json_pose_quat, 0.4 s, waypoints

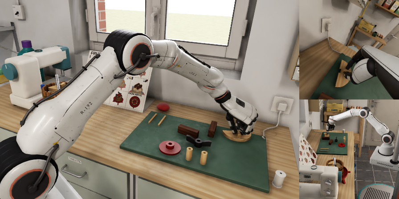R 853 -148 55, 21 3 -98, 41 -91 6, 0, tips 21 51 176, 26 80 178, 9 62 97, -14 57 86, -30 57 78. Base. Camera -15 -449 582, 65 63 -42, 71 -71 3
{"arm": {"position": [0.853, -0.148, 0.055], "rotation": [0.008, 0.971, 0.212, 0.108], "gripper": 0.000, "thumb": [0.021, 0.051, 0.176], "index": [0.026, 0.080, 0.178], "middle": [0.009, 0.062, 0.097], "ring": [-0.014, 0.057, 0.086], "little": [-0.030, 0.057, 0.078]}, "base": [0.000, 0.000, 0.000]}

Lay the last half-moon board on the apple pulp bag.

{"arm": {"position": [0.835, -0.124, 0.101], "thumb": [0.024, 0.077, 0.166], "index": [0.028, 0.054, 0.167], "middle": [0.009, 0.062, 0.090], "ring": [-0.014, 0.059, 0.081], "little": [-0.030, 0.059, 0.073]}}
